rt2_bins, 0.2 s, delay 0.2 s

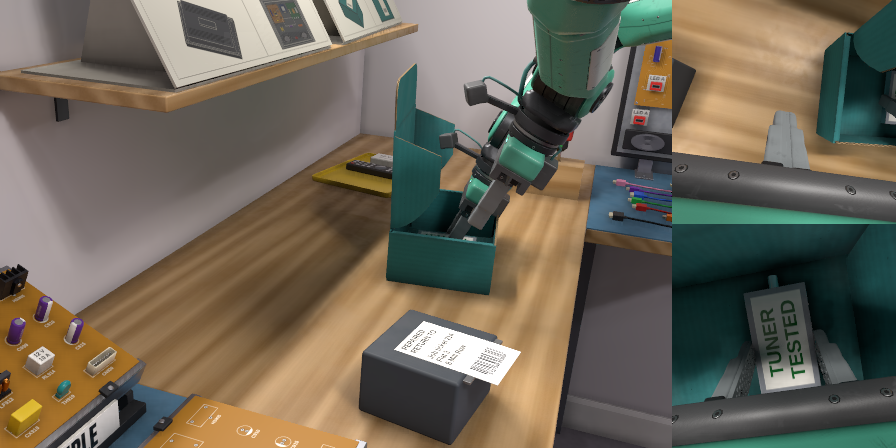R 549 -220 20, 40 -2 -92, -3 -100 0, 57. L 512 20 151, 41 -9 -91, -10 -99 5, 0. Base. Camera 525 917 468, 18 -92 -36, -98 -21 5

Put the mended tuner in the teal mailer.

0 128 128 134 128 128 128 99 128 128 128 128 128 128 254 128 128 128
